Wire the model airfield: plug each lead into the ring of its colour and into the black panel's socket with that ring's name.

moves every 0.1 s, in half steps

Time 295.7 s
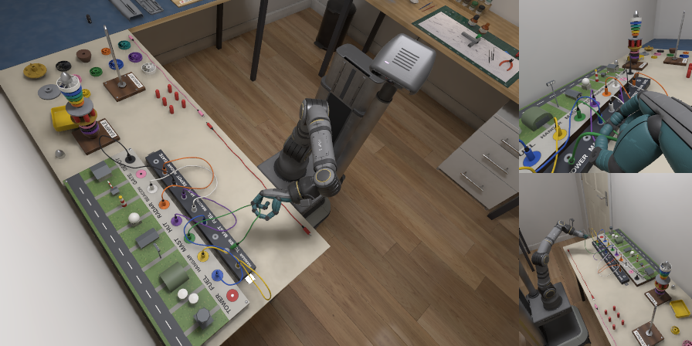C557 R530709349458566438418501557000t515532591i516543592m506538553e574696439

R509460535492470506500
R507466529493474504500
R504472524495478503500
R501482516
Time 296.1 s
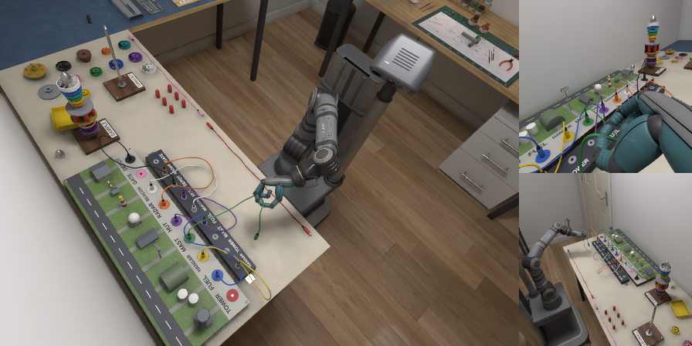C557 R532703354466562429410501543000t515532591i516543592m506538553e583695451

hold
hold
R497500499500500500500
hold
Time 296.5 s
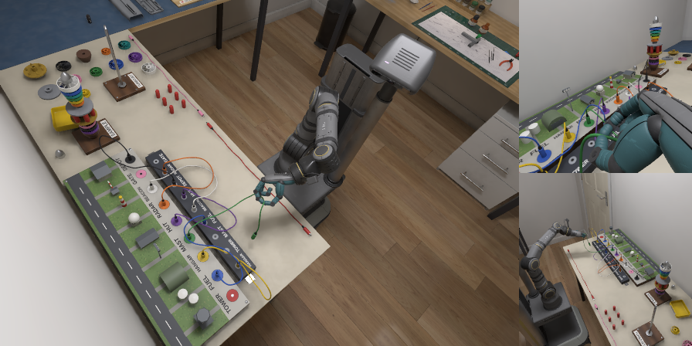C557 R532703354467562428409501542000t515532591i516543592m506538553e584695453

hold
hold
hold
hold
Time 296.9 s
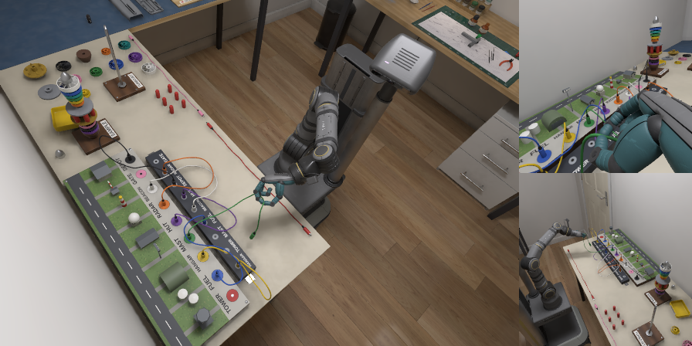C557 R532703354467562428409501542000t515532591i516543592m506538553e584695453

hold
hold
hold
hold
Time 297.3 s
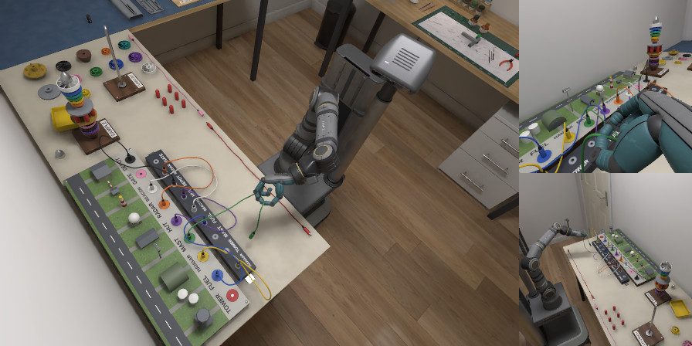C557 R532703354467562428409501542000t515532591i516543592m506538553e584695453

hold
hold
R500500500500498500500
R502500499500492500500
R506502498500484500500
